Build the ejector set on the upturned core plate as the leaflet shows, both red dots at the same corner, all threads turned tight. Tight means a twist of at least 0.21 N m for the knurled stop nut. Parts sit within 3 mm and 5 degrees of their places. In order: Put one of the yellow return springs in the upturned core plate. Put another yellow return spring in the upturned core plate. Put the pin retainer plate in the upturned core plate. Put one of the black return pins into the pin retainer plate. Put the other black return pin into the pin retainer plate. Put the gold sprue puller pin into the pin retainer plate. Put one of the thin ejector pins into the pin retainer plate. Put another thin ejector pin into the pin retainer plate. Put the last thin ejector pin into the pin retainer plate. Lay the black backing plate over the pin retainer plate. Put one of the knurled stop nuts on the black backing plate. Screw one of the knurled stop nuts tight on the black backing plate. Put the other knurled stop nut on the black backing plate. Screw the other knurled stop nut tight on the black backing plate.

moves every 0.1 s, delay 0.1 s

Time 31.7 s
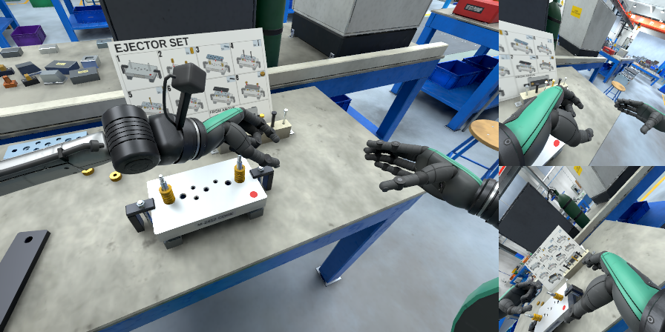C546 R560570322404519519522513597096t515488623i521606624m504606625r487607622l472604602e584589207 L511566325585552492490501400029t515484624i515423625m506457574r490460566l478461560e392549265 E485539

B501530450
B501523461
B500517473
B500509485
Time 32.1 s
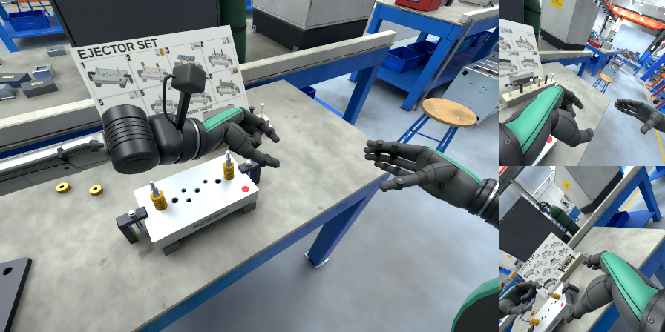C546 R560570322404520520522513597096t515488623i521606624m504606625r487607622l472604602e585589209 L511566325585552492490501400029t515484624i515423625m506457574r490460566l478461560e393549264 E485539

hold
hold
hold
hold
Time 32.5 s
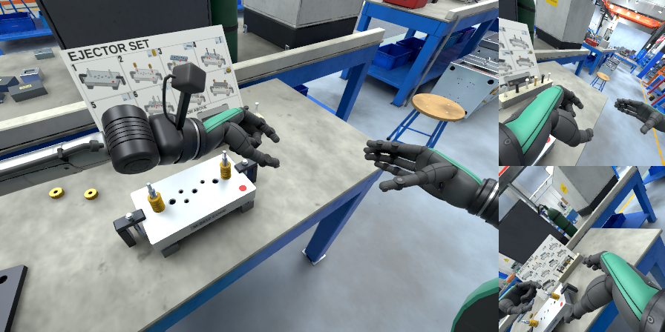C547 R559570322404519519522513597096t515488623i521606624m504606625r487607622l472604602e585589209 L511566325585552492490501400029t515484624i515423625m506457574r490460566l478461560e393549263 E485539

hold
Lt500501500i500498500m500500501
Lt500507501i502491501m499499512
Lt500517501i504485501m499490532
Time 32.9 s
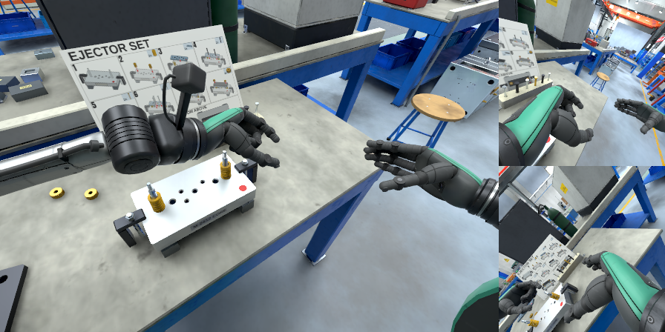C547 R559570322404519519522513597096t515488623i521606624m504606625r487607622l472604602e586589209 L511566325585552492490501400030t515484624i515422625m506457575r490460566l478461560e393549263 E485539

Lt500524499i505478499m499461546
Lt501521498i506481498m501441536
Lm501450516
Li503496499m501475501
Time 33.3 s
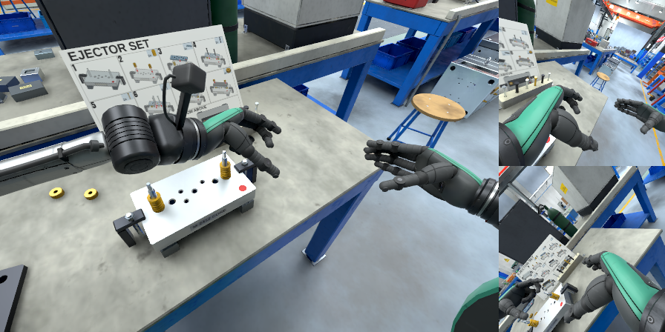C547 R559570322404519519522513597096t515488623i521606624m504606625r487607622l472604602e586589209 L511566325585552492490501400092t515510624i522396625m506410626r490460566l478461560e393549263 E485539

Lm501491499
Li501499500m500497500
L498500500t499494501i500504501m500503500
L480503503499498503500t499490501i500508501m500508500
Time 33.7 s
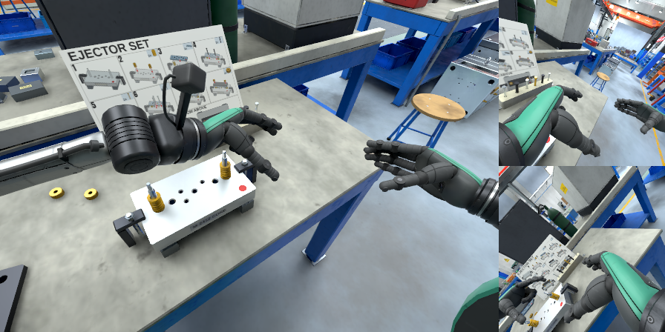C547 R559570322404519519522513597096t515488623i521606624m504606625r487607622l472604602e586589209 L511566325585552492490501400096t516512623i524394624m506394625r490460566l478461560e393549263 E485539

L456508506498495508500i500505501m500505500
L442510507497494510500i501499499m500505500
L440510507497494510500i501496498m500504500e477482472
L441511508497494510500i500496498e480485472
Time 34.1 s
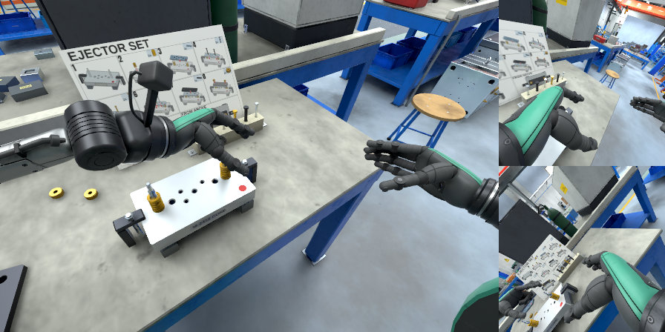C547 R559570322404519519522513597096t515488623i521606624m504606625r487607622l472604602e586589209 L491570328579561497498497400083t515502624i523405627m506402625r490460566l479461560e383543252 E485539

L442511508497494511500i500496498e484488474
L442511508497494511500i500496498e487490476
L441511509497494510500t500497501i500492498m500502500e488492476
L441511509497494510500t501492501i500494498m500504500r500500498l500500499e491494480
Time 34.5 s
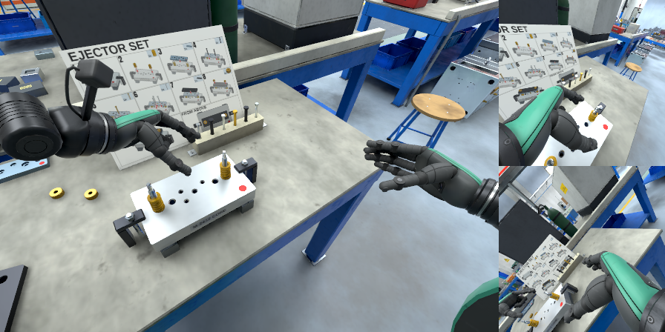C547 R559570322404519519522513597096t515488623i521606624m504606625r487607622l472604602e586589209 L465575332569572501508494401082t515502624i523405627m506404625r490460566l479461560e377539241 E485539

L441511508497493511500t501500500m500500501r499500500l501500500e493495482
L442510509497493511500t500503500i501501499m500499500e495495486
L442510509498494511500i501504500m500498500r500500501
L442511508498494511500i500504500
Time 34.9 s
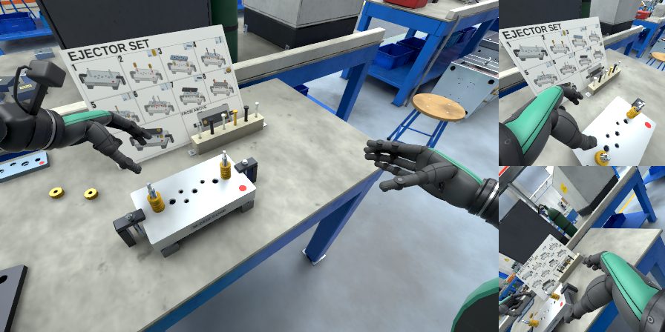C547 R559570322404519519522513597096t515488623i521606624m504606625r487607622l472604602e586589209 L439580336557582504519492402083t515501625i524401625m506405626r490460566l479461559e374537234 E485539

L442512508497493510500t500496500i500500501m500502500
L442511509497493510500t500491501i500501501m500504500r500499498l500500498
L441511509497494511500t500488501i500503501m500506500r500500497l500500497
L442511509497494511500t500504499i500502499m500498500r500500501l500500501e500497501
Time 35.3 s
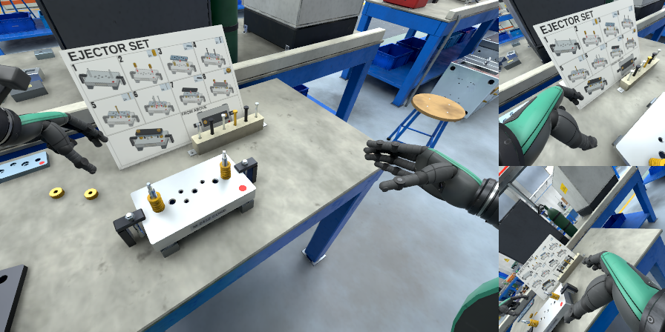C547 R559570322404519519522513597096t515488623i521606624m504606625r487607622l472604602e586589209 L413586340543590505530491405075t515496625i524403627m506408625r490460565l479461558e373537232 E485539

L442511509498493511500t500508499r500500502l500500502e501498505
L442511509498493511500e502500507
L442511509497493510500e503500510
L442512509497493510500e503500512
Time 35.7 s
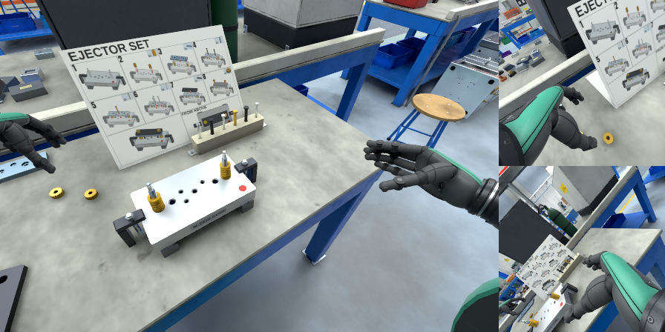C546 R559570322404519519522513597096t515488623i521606624m504606625r487607622l472604602e586589210 L387591344528596505540493409081t515501625i524405625m506405625r490460566l479461560e374536235 E485539

L442512510498494511500
L442511511498494511500
L442511510498493511500
L443512509498493511500
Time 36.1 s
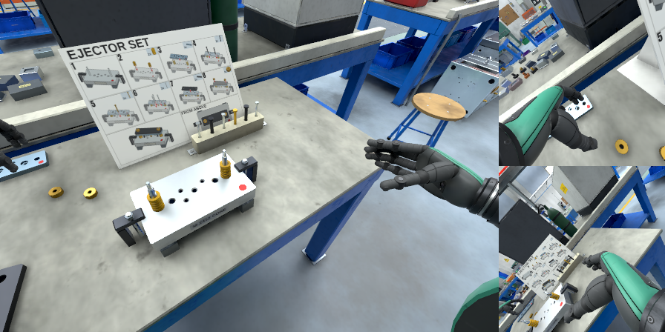C547 R559569321404519519522513597096t515488623i521606624m504606625r487607622l472604602e586588209 L361596347513599502549495413082t515502624i524405625m506405625r490460566l479461560e377537242 E485539

L445511509498494511500
L462508507499496508500
L484504504500498504500
hold
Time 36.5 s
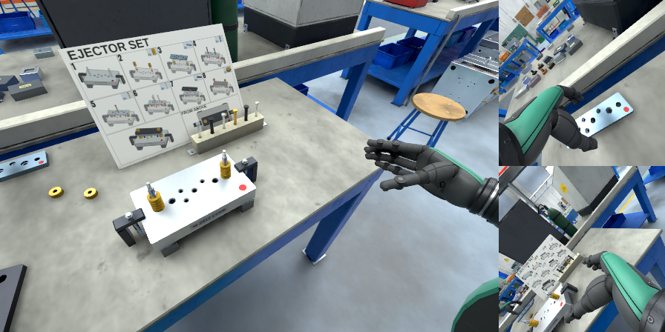C547 R559569321404520519522513597096t515488623i521606624m504606625r487607622l472604602e586589209 L341600350501600500556499417082t515502624i524405625m506405625r490460566l479461560e381540250 E485539

hold
hold
hold
hold
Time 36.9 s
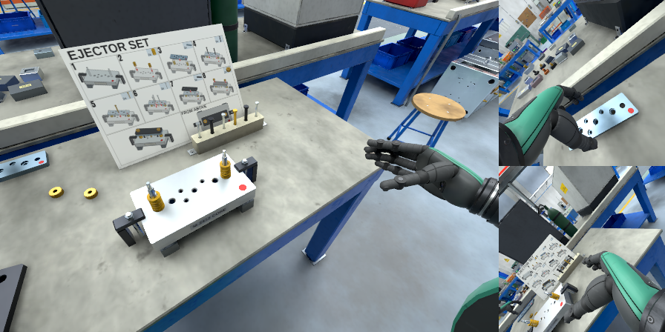C547 R559569321404519519522513597096t515488623i521606624m504606625r487607622l472604602e586589209 L341600350500600500556500417082t515502624i524405625m506405625r490460566l479461560e381540250 E485539

hold
L500499500
L500499501
hold
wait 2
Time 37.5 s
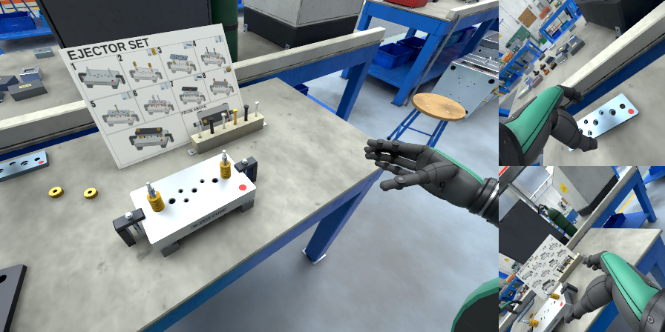C547 R559569321404519519522513597096t515488623i521606624m504606625r487607622l472604602e586589209 L341600351500600500556500417082t515502624i524405625m506405625r490460566l479461560e382540251 E485539

L501512500
L501524500e504506505
L501529500
L500527500500499501500
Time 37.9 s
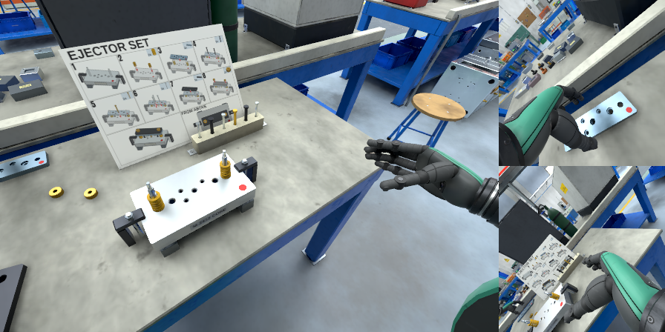C547 R559570321404519519522513597096t515488623i521606624m504606625r487607622l472604602e586589209 L341607351500600500556500417082t515502624i524405625m506405625r490460566l479461560e383542252 E485539

L501521499
L500512499
L500505500
hold
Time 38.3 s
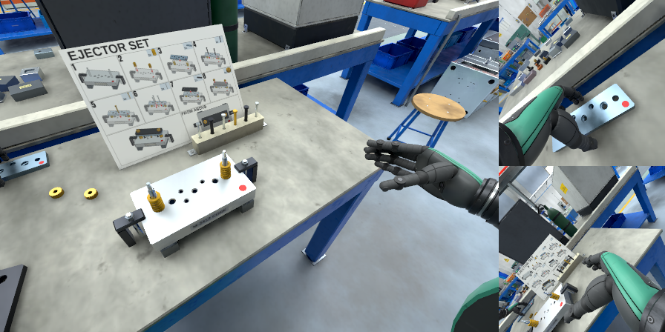C547 R559570321404519519522513597096t515488623i521606624m504606625r487607622l472604602e586589209 L341614351500600500557500418082t515502624i524405625m506405625r490460566l479461560e384545254 E485539

L500500500
hold
Lt500498500i500503500m500503500
Lt500495500i500505500m500505500
Li500505500m500505500
Lt500496500i500505500m500505500
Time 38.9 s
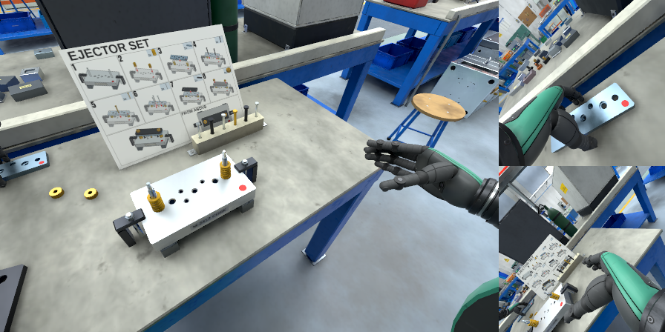C547 R559570321404519519522513597096t515488623i521606624m504606625r487607622l472604602e586589209 L341615351500600500556500417075t515498625i524408625m506409625r490460566l479461560e384545254 E485539

Lt500496500i500505500m500505500
Lt500496500i500505500m500505500
Lt500496500i500505500m500505500
Lt500496500i500505500m500505500
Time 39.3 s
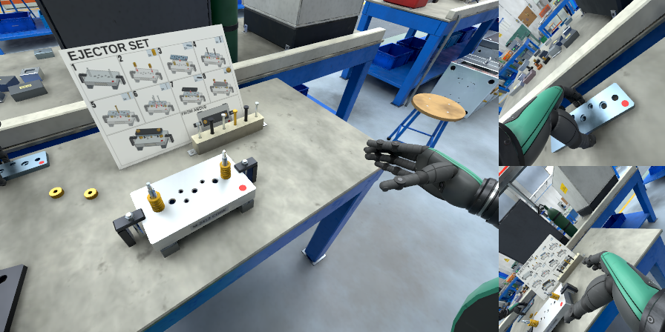C547 R559570321404519519522513597096t515488623i521606624m504606625r487607622l472604602e586589209 L341615351500600500556500417064t515494625i524415625m506415625r490460566l479461560e384545254 E485539

Lt500496500i500505500m500505500
Lt500496500i500505500m500505500
Lt500496500i500501500m500501500
Lt500495500i500503500m500503499
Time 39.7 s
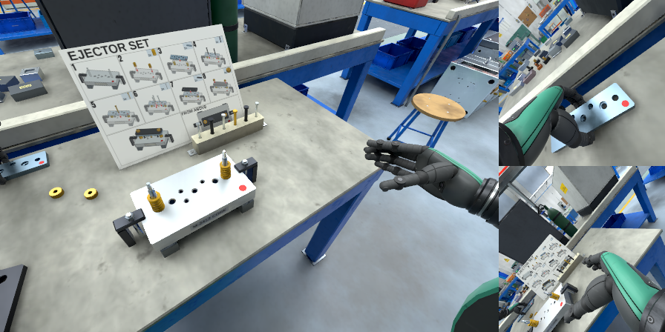C547 R559570321404519519522513597096t515488623i521606624m504606625r487607622l472604602e586589209 L341615351500600500556500417054t515488625i524420625m506420625r490460566l479461559e384545254 E485539

Lt501480498i499510499m500510498r500500498l500500498
Lt502467493i498517497m500517495r500500497l501500497
Lt503463491i498519497m499519495r500500497
Lt503462490i498520496m499520494r500500497l501499497
Lr500500497
Lr500500497l500500498
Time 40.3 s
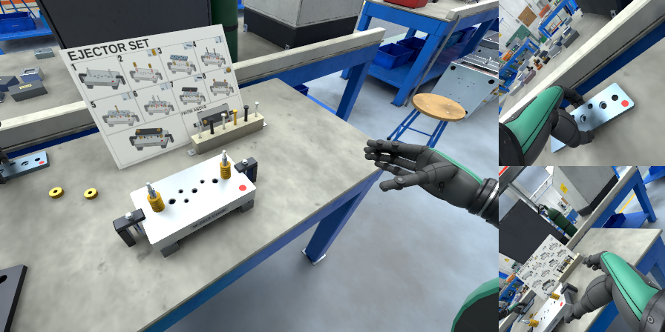C547 R559570321404519519522513597096t515488623i521606624m504606625r487607622l472604602e586589209 L341615351500600500556500417052t515487625i523420625m506420625r490460562l479460555e384545254 E485539

Lr500500497l500500498
L500499499
L503499497r500499497l500499498
L506498493
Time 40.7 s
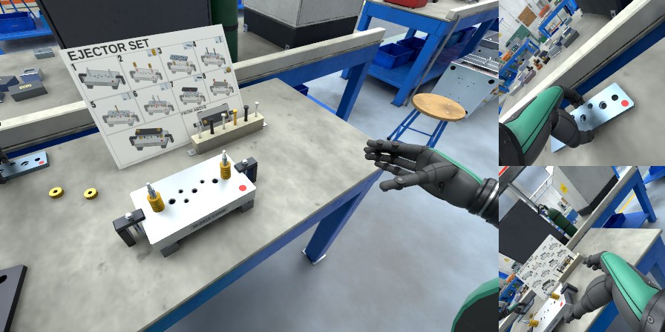C547 R559570321404519519522513597096t515488623i521606624m504606625r487607622l472604602e586589209 L342615350500600500556500417051t515487625i523420625m506420625r490460558l479460553e384545253 E485539

L511498488
L514498483i499521496r499499499l500499498
L516498481
L517498481
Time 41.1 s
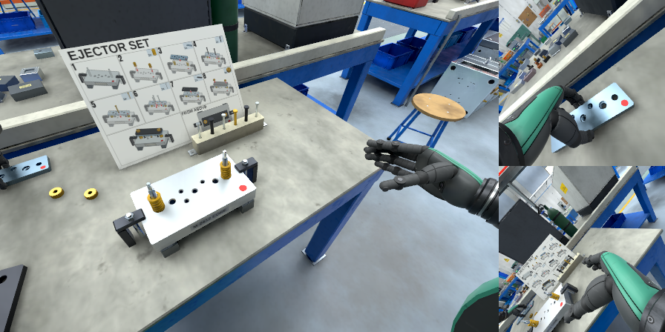C547 R559570321404519519522513597096t515488623i521606624m504606625r487607622l472604602e586589209 L347615344499600500556501417051t515487625i524420625m506420625r490458557l478458551e379543244 E485539

L517498482r500498499
L515499483
L512499487
L509499491
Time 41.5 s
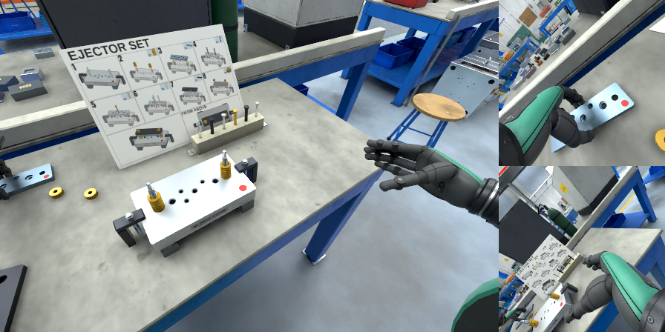C547 R559570321404519519522513597096t515488623i521606624m504606625r487607622l472604602e586589209 L353615338499600500556501417051t515487625i524420625m506420625r490457556l478458550e375541235 E485539

L505499495
hold
L501499499
hold
Lt502472494i499516498m500516497
Lt500490499i500505500m500505499
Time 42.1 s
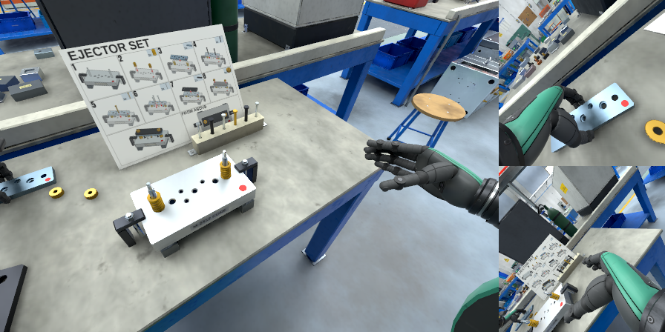C547 R559570321404519519522513597096t515488623i521606624m504606625r487607622l472604602e586589209 L354615336500600500556500417053t515487625i524420625m506419626r490457556l478458550e375541234 E485539

Lt500501500i500499500m500499500
Lt500501500i500499500
Lt500502500i500499500m500499500
Lt500502500i500498500m500499500
Lt500506500i500495500m500495500r500501501l500501501
Lt500510500i500490500m500489500r500500503l501503503
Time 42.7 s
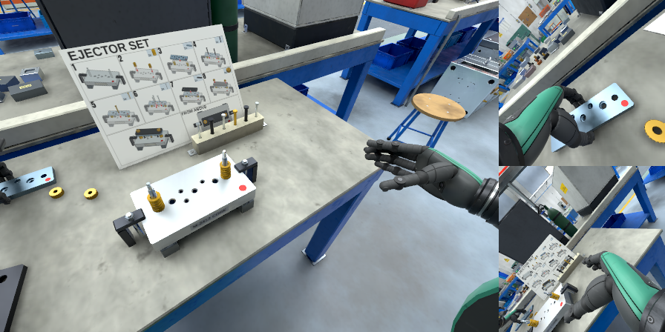C547 R559570321404519519522513597096t515488623i521606624m504606625r487607622l472604602e586589209 L354614336500600500556500417058t515490625i524416626m506417626r490457556l478458550e375541234 E485539

Lt500512500i500487500m500486500r500501505l500501504
Lt500508500i500492500m500492500r500503505l500501503
Lt500503500i500498500m500498500r500502505l500500505
Lr500501504
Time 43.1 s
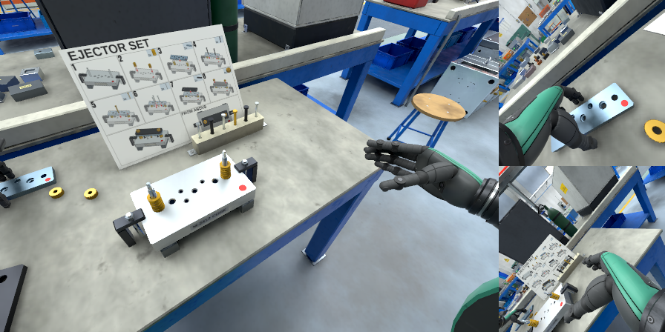C547 R559570321404519519522513597096t515488623i521606624m504606625r487607622l472604602e586589209 L354614336500600500556500417084t515503625i524404626m506404626r490459561l478460555e375541234 E485539

Lr500500502l501500504
Lr500500502
hold
L500499500
hold
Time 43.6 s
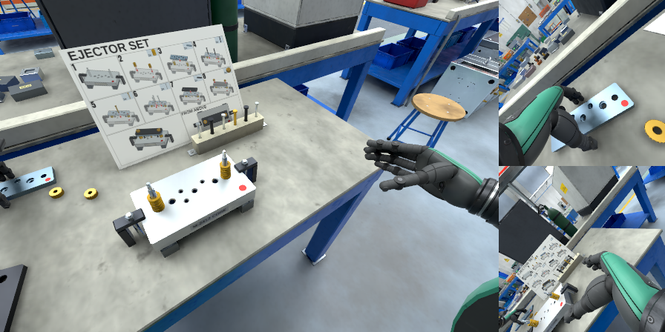C547 R559570321404519519522513597096t515488623i521606624m504606625r487607622l472604602e586589209 L354614336500600500556500417082t515502625i524405626m506404626r490460566l479461559e375541234 E485539

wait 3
L500498500
L500488500
L500477500
L499469499e497487495
L498467499
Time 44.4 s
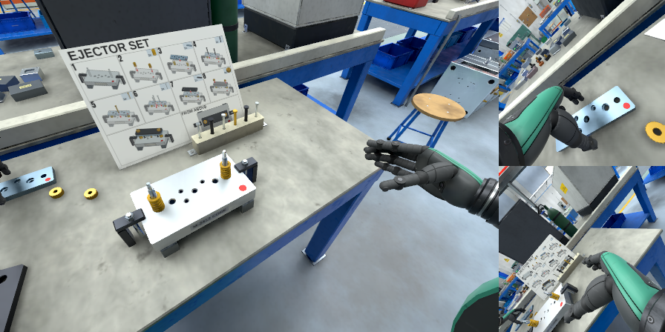C547 R559570321404519519522513597096t515488623i521606624m504606625r487607622l472604602e586589209 L354608336500600500556500417082t515502625i524405626m506404626r490460566l479461560e374538233 E485539

L498477499
L499490499
L500498500500501499500
hold
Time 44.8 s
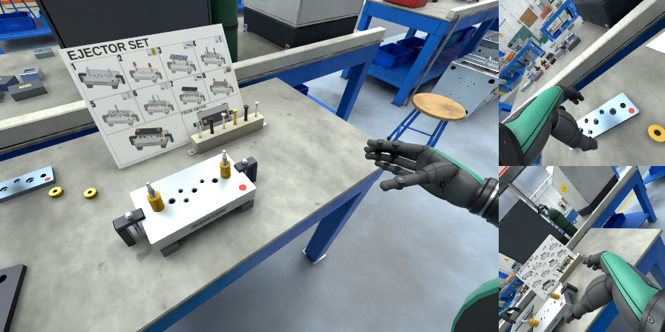C547 R559569321404519519522513597096t515488623i521606624m504606625r487607622l472604602e586589209 L353600336500600500556500417082t515502625i524405626m506404626r490460566l479461560e373536231 E485539

L500500500500500500500
hold
hold
L501512500
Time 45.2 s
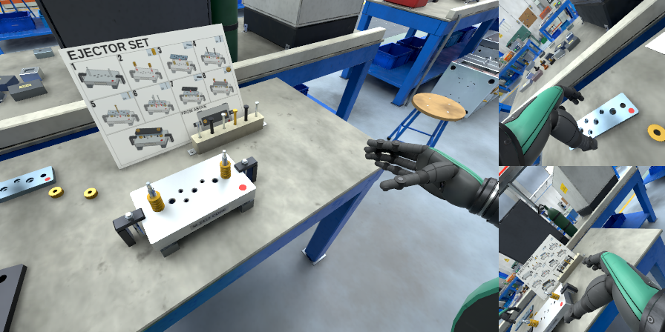C547 R559569321404519519522513597096t515488623i521606624m504606625r487607622l472604602e586589209 L353600336500600500556500417082t515502625i524405626m506404626r490460566l479461560e373536231 E485539

L501524501
L500530501
L501528501
L500521500
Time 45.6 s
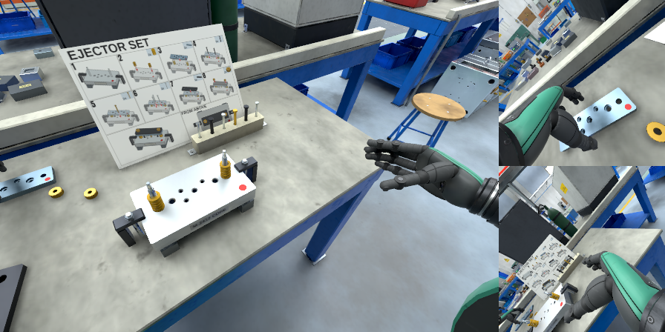C547 R559569321404519519522513597096t515488623i521606624m504606625r487607622l472604602e586589209 L354611336500600500556500417082t515502625i524405626m506404626r490460566l479461560e374540234 E485539

L501513500
hold
L500501499
L499500499499500500500
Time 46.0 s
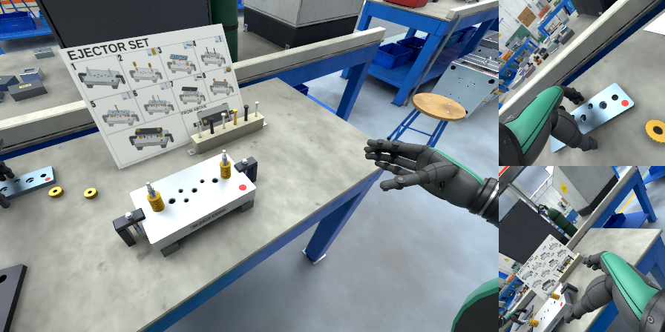C547 R559569321404519519522513597096t515488623i521606624m504606625r487607622l472604602e586589209 L354614336500600500556500417082t515502625i524405626m506404626r490460566l479461560e374541234 E485539

hold
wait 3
L500501500m500500499
hold
hold
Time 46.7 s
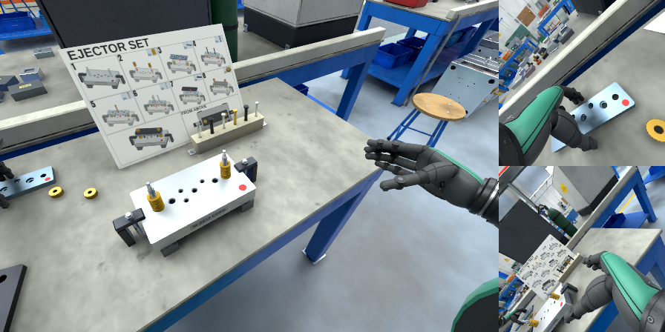C547 R559569321404519519522513597096t515488623i521606624m504606625r487607622l472604602e586589209 L354615336500600500556500417083t515502625i524405626m506404625r490460566l479461560e375541235 E485539

hold
Lt500499500i500501500m500504501
Lt500497500i500504500m500506501
hold
Lt500497500i500504500m500505500
Lt500497500i500504500m500505500
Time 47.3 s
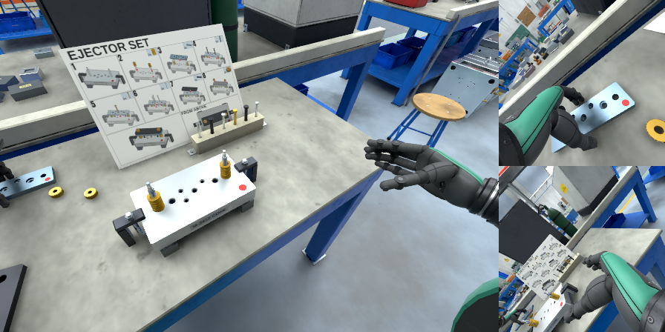C547 R559569321404519519522513597096t515488623i521606624m504606625r487607622l472604602e586589209 L354614336500600500556500417076t515499625i524408626m506409625r490460566l479461560e375541235 E485539

Lm500505500
Lt500497499i500504499m500505500
Li500504499m500505500
Lt500496500i500505500m500505500
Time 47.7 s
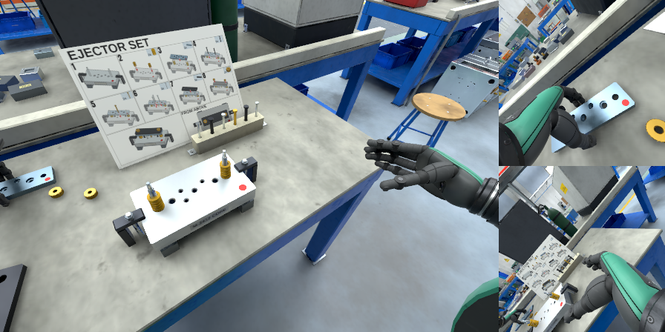C547 R559569321404519519522513597096t515488623i521606624m504606625r487607622l472604602e586589209 L354614336500600500556500417067t515496624i524414625m506414625r490460566l479461560e375541235 E485539

Lt500494500i500506500m500505500
Lt500494500i500506500m500505500
Lt500495500i500505500m500505500
Lt500495500i500500501m500505500
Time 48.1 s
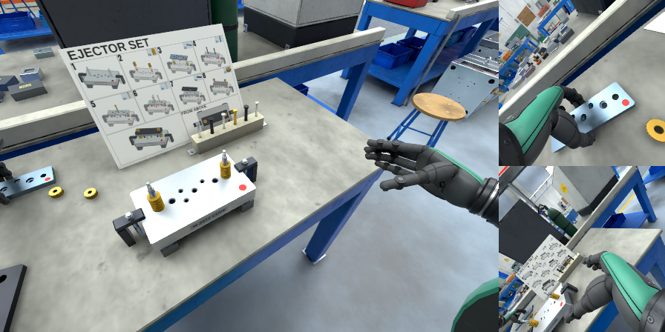C547 R559569321404519519522513597096t515488623i521606624m504606625r487607622l472604602e586589209 L354614336500600500556500417056t515490624i524419625m506419625r490460566l479461560e375541235 E485539

Lt500493500i499503500m500503500
Lt501479497i499511499m500509498r500500498l500500498
Lt503466493i498518497m500516496r500500497
Lt503463491i499520496m499518495r500500497l501500497
Lt503462490i498522496m499519495r500500497
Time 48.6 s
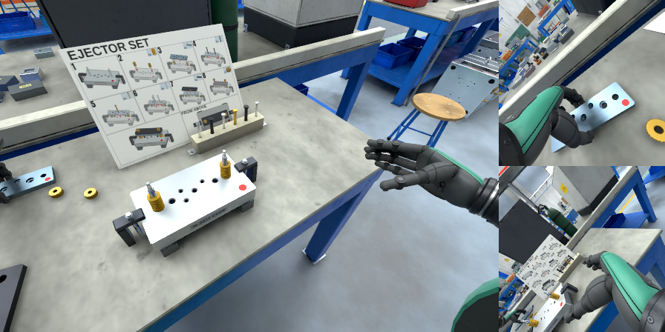C547 R559569321404519519522513597096t515488623i521606624m504606625r487607622l472604602e586589209 L354614336500600500556500417052t515487624i524420625m506420625r490460563l479461557e375541235 E485539

Lm499519495r500500497l501499498
Lr500500497l500500498
Lr500500497l500500498
hold
L504500502i499521496r500499498l500499498
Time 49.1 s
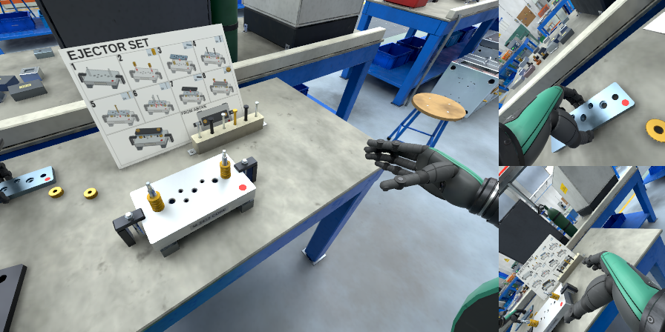C547 R559569321404519519522513597096t515488623i521606624m504606625r487607622l472604602e586589209 L354614336500600500556500417052t515487624i523420625m506420625r490460559l479460554e375541235 E485539

L508500505
L515499510
L520499513r500499498l500499498
L519499513
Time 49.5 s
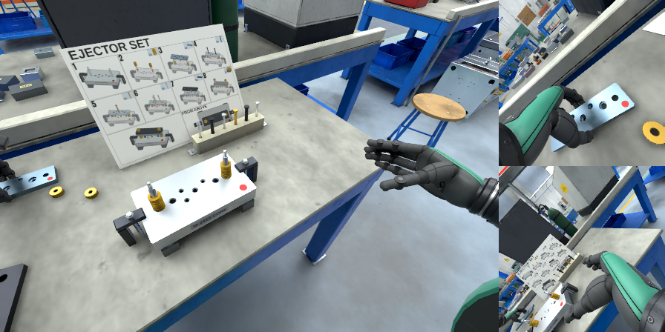C547 R560569321404519519522513597096t515488623i521606624m504606625r487607622l472604602e586589210 L357614338500600499556499417052t513487624i524420625m506420625r490459558l479459552e376541237 E485539

L514499510
L509500506501500500500t506462490r499498499
hold
hold
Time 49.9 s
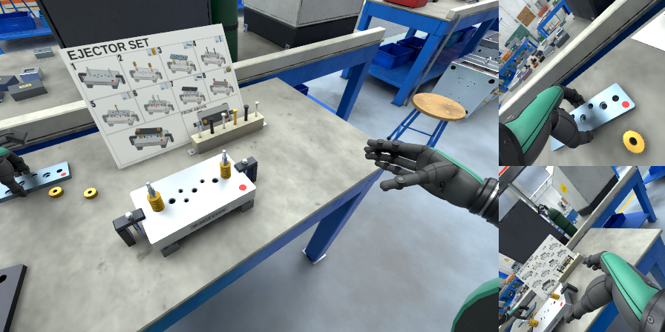C547 R559569321404519519522513597096t515488623i521606624m504606625r487607622l472604602e586589209 L362615341500600500556500417052t513487624i524421625m506420625r490457556l478458551e376542239 E485539

Lt505471494i498516498m500515497
L501499501t501490499i499505499m500505499
Lt500501500i500499500m500499500r500501500
Lt500501500m500499500
Lt500501500i500498500m500498500
Lt500501500i500498500m500498500
